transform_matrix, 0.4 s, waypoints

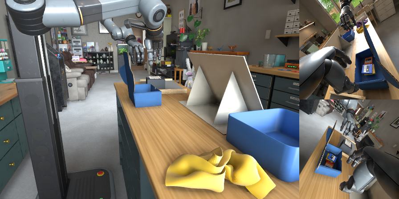R 408 -261 1040, 7 18 -98, 33 93 19, 57, tips 16 10 124, 27 83 124, 6 84 124, -16 84 121. L 410 78 1015, 7 -18 -98, -35 91 -20, 57, tips 17 -10 124, 27 -83 125, 6 -83 124, -13 -40 67. Base. Camera 194 -1040 1096, 25 93 -27, 97 -26 -1
right matrix: -0.943 0.326 0.068 0.408 0.333 0.926 0.177 -0.261 -0.006 0.189 -0.982 1.040; gripper: 0.057; thumb: 0.016 0.010 0.124; index: 0.027 0.083 0.124; middle: 0.006 0.084 0.124; ring: -0.016 0.084 0.121
left matrix: -0.933 -0.354 0.073 0.410 -0.361 0.914 -0.184 0.078 -0.001 -0.198 -0.980 1.015; gripper: 0.057; thumb: 0.017 -0.010 0.124; index: 0.027 -0.083 0.125; middle: 0.006 -0.083 0.124; ring: -0.013 -0.040 0.067
base: 0.000 0.000 0.000

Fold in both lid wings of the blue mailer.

right matrix: -0.756 0.630 0.175 0.382 0.654 0.731 0.193 -0.259 -0.006 0.261 -0.965 0.991; middle: 0.006 0.083 0.124
left matrix: -0.656 -0.729 0.194 0.382 -0.755 0.635 -0.167 0.123 -0.001 -0.256 -0.967 0.984
